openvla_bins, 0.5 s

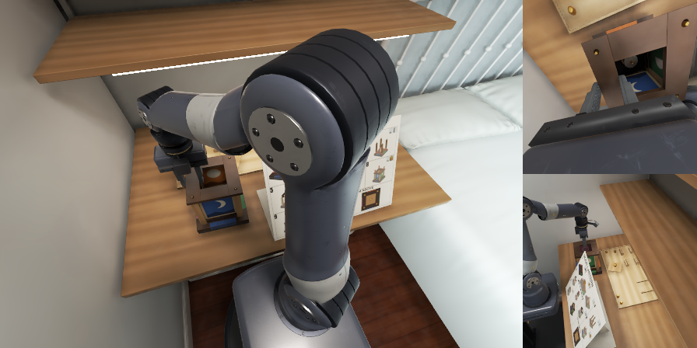R -187 15 587, 0 61 79, 97 -18 15, 35. Base. Camera 655, 0 -60 -80

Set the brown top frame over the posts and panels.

128 132 132 128 128 128 112 128 128 128
